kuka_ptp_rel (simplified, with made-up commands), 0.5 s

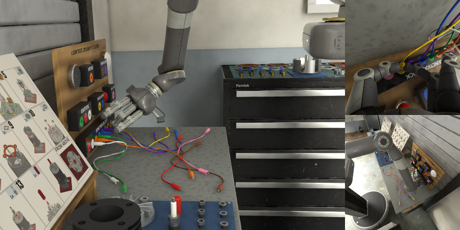R joints -5 78 -31 88 -34 -77 0, 758 -43 56, 63 49 -60, -28 86 42, 4, tips 0 -16 158, 30 108 170, 0 11 159, -30 110 168. Torso joints 904. Base. Camera 274 1131 411, 22 -94 -24, -97 -22 -3

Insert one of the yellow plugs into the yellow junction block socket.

PTP_REL {A1 0.00, A2 -0.09, A3 -0.01, A4 0.05, A5 -0.05, A6 -0.01, A7 0.04}
GRIP(13.6)
SET_thumb({thumb_x 0.0, thumb_y -17.5, thumb_z 8.0})
SET_middle({middle_x 0.0, middle_y 21.6, middle_z 11.5})
SET_ring({ring_x 0.0, ring_y 4.1, ring_z -2.9})
